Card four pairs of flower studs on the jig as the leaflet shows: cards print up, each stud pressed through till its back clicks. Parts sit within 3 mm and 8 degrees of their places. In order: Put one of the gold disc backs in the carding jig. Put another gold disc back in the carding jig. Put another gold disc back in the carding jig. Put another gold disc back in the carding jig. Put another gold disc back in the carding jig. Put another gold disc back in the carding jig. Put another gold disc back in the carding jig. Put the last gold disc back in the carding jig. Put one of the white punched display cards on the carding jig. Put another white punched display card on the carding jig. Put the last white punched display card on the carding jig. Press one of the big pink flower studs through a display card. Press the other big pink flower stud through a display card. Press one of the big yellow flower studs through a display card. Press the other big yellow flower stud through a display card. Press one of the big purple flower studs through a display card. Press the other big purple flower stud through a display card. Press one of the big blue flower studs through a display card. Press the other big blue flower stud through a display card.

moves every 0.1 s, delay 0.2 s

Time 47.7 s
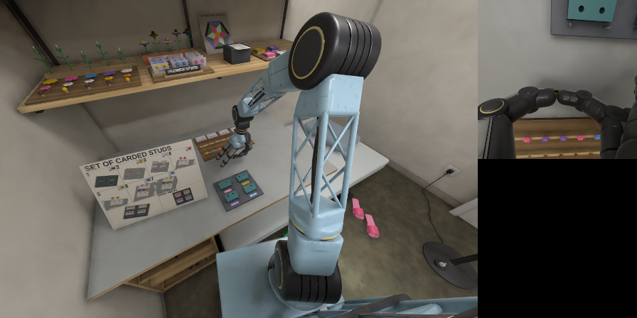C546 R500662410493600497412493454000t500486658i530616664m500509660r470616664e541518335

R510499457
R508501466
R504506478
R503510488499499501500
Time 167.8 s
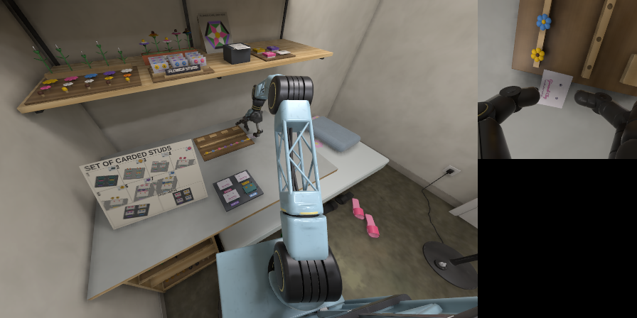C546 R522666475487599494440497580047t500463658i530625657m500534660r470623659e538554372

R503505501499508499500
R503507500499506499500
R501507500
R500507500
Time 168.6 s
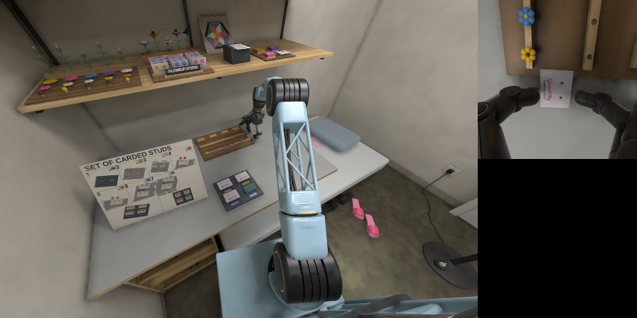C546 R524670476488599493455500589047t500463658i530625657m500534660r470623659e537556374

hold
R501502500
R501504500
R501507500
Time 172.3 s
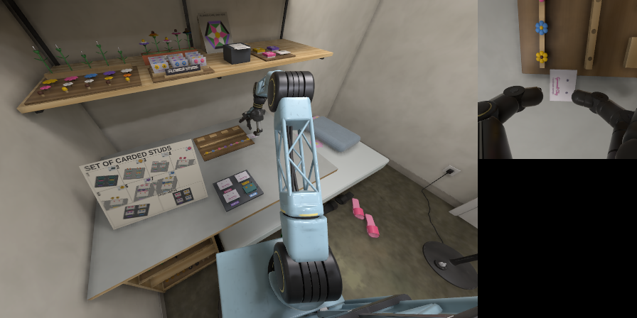C546 R524660468489599495455500589039t500468658i530625657m500530661r470625657e537545366

R496495448501500499500
R495496446501500498500
R496497447501500498500
R496497447
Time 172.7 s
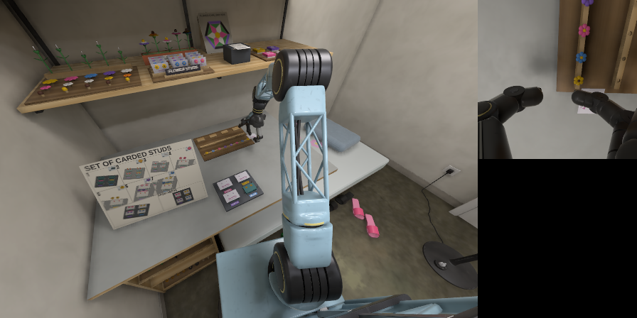C546 R521658447490599497455498589039t500468658i530625657m500530661r470625657e536529350

R496497447501499499500
R495498447501499498500
R495499447
R495500448500500499500
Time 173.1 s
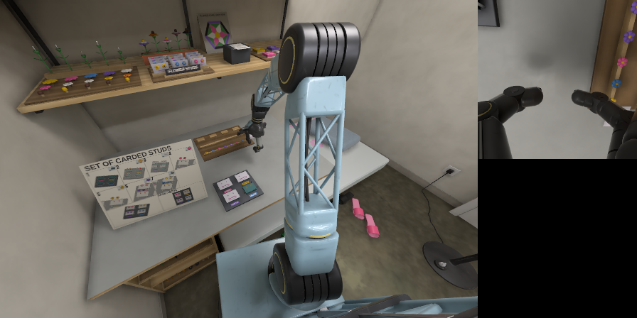C546 R520657427492600500454496589039t500468658i530625657m500530661r470625657e535520338

R495500447501500499500
R495501447501500498500
R496502447
R495503447500499499500
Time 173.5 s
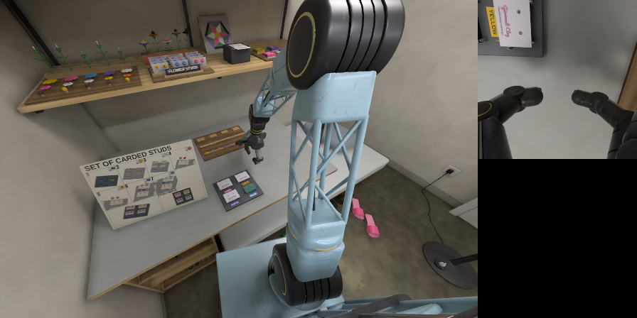C546 R517657401494600503454495589039t500468658i530625657m500530661r470625657e534509317

R495502447501499498500
R495503449
R496504452500500499500
R497505459500500499500
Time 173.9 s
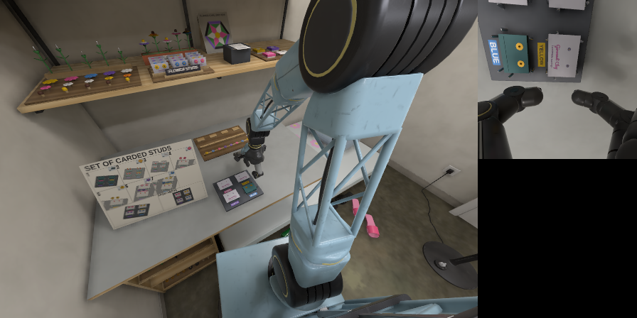C546 R515658381496600504453495588039t500468658i530625657m500530661r470625657e535505305

R497506466500500499500
R498509479
R499512489
R500511497
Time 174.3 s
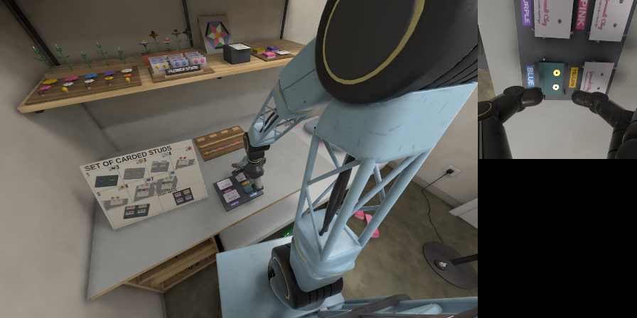C546 R514661365498600505453494588039t500468658i530625657m500530661r470625657e535502293

R500508499500500500500
hold
hold
hold
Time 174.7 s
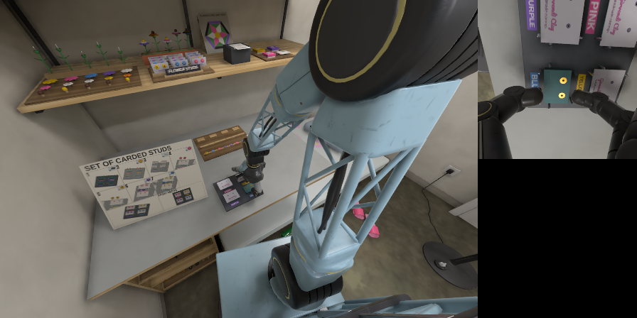C546 R513665363498600505453494588039t500468658i530625657m500530661r470625657e535502295

R500495500t500497500m500503500
R500489502t500496500m500504500
R501486511
R502487522499500500500t500497500
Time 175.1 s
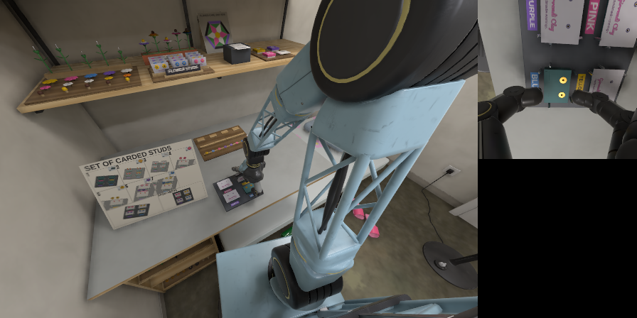C546 R513663364498600505453494588043t500466658i530625657m500532661r470625657e535502293

R503491535498500501500
R504494544
R505497551499500501500
R505497553499500501500
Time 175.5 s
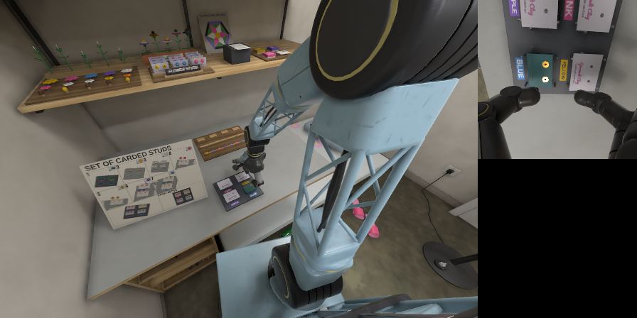C546 R514659375497600504453495588047t500464658i530625657m500534661r470625657e535502296

R505497554499501502500
R505497554499501502500
R505498554499500501500
R505499554499500501500
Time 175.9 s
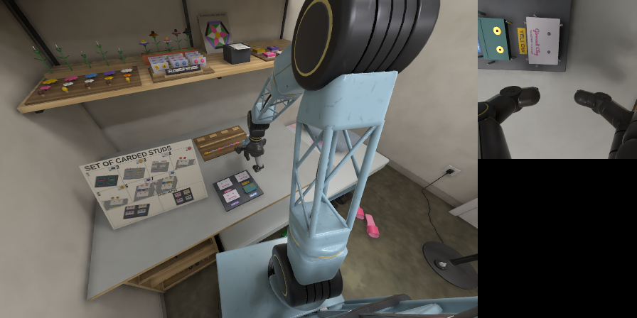C546 R517657400495600501454497589047t500464658i530625657m500534661r470625657e534509317

R504499553
R505500553500500502500
R505501553499500502500e499523537
R505503554
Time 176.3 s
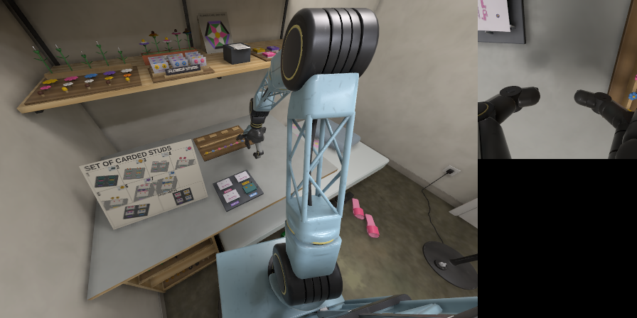C546 R519657420493600499454498589047t500464658i530625657m500534661r470625657e534515329

R504503554500500501500
R505503553500501502500
R505503554499501502500
R504504553
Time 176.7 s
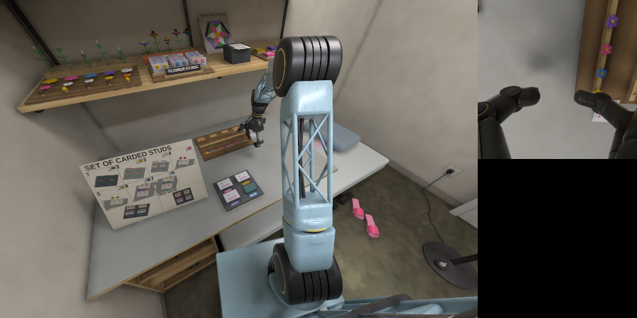C546 R521657443491600496454499589047t500464658i530625657m500534661r470625657e534526346

R504505552500500501500
R504507549500500502500
R503513539
R502518526500500501500
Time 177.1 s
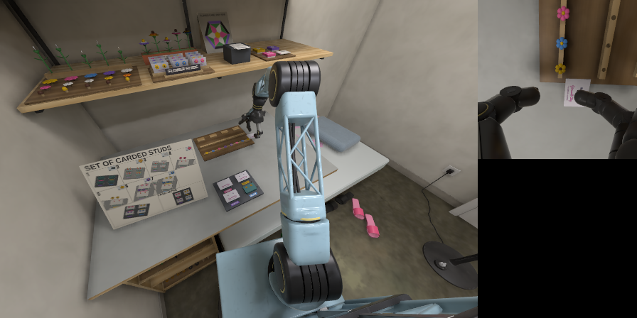C546 R523659466489599494455500589047t500464658i530625657m500534661r470625657e536541362

R501518513
R500517504
R500512500
R500508499
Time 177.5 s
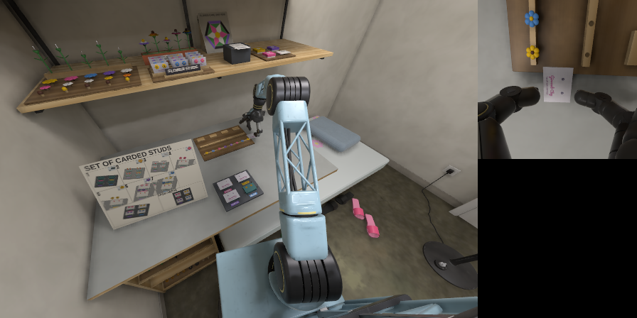C546 R524666475488599493455501589047t500464658i530625657m500534661r470625657e537554373

hold
R500501499
hold
R500500500
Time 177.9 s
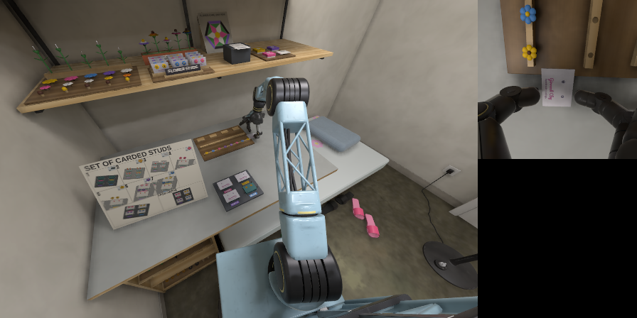C546 R524669475488599494455500589047t500464658i530625657m500534661r470625657e537555373

hold
R500503500
R500506500500499500500
R500508501
R500509501500498500500
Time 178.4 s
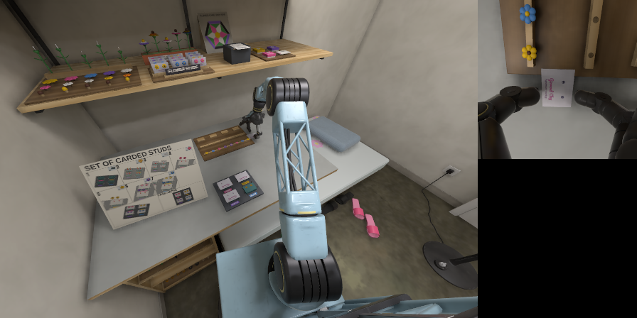C546 R524670475488599494454500589047t500464658i530625657m500534661r470625657e537555374

R500507500
R500504500
R500501500
R500501500t500501500m500499500
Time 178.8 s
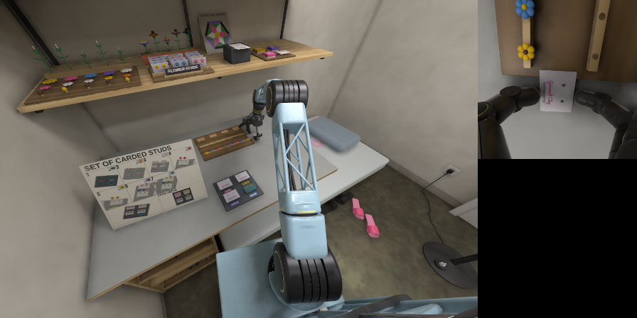C546 R524673476488599493453500588047t500464658i530625657m500534661r470625657e537557375

Rt500504500m500496500
Rm500495500
hold
Rm500499499
Rt500503499i500496503m500498499r500497502
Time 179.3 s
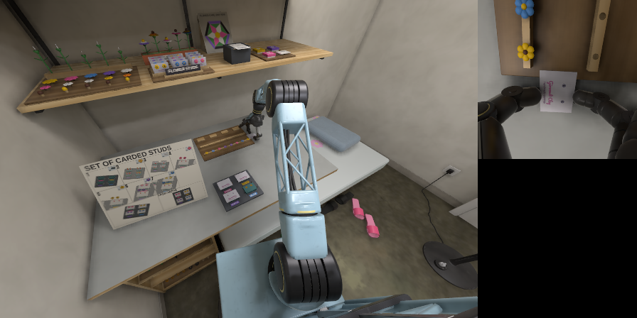C546 R524673476488599494453500588042t500466658i530624657m500532660r470624657e537557375

Ri500494505r500496504
Ri500493506r500495505
Rr500494505
Ri500495504r500497503
hold
R500501499i500496503
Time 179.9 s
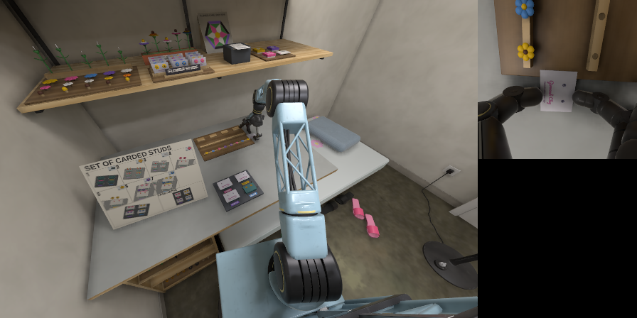C546 R524673476488599494453499588040t500467658i530620661m500531660r470620661e537557375

Rm500499500
Rt500501500
hold
R500500500m500499500
Rt500501500
Rm500499500
R500501499
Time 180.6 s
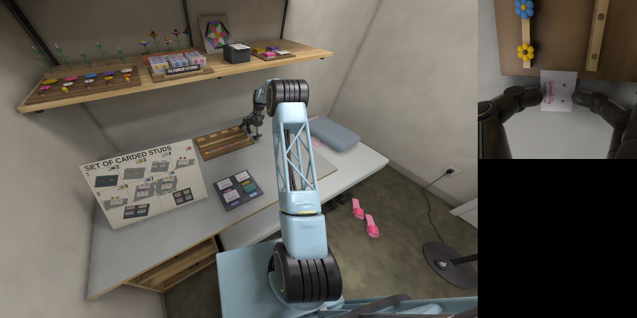C546 R524673476487599495453499588038t500468658i530618662m500530660r470619662e537557375

Rt500501500
Rm500499500
hold
Rt500501500
R500500500
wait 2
R500499499i500499501r500501499
